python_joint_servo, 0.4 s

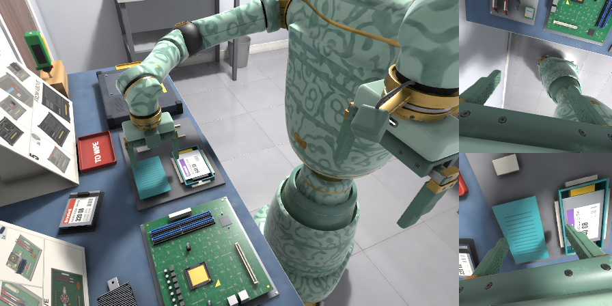R joints 84 16 -78 77 -143 114 111, 551 -69 63, -1 1 -100, -100 0 1, 93. L joints 21 134 4 129 162 -91 57, 324 340 304, 0 0 -100, 0 -100 0, 110. Torso joints 280. Base. Camera 602 496 588, -30 -67 -68, -92 40 2
right.servo_j([1.471, 0.286, -1.365, 1.344, -2.499, 1.996, 1.932])
right.gripper.move(0.093)
left.servo_j([0.374, 2.345, 0.067, 2.246, 2.829, -1.591, 0.993])
left.gripper.move(0.110)
torso.move(0.280)
base.move(0.000, 0.000, 0.000)

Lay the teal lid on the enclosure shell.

right.servo_j([1.496, 0.207, -1.374, 1.189, -2.494, 1.970, 1.876])
left.servo_j([0.375, 2.344, 0.066, 2.245, 2.830, -1.591, 0.992])
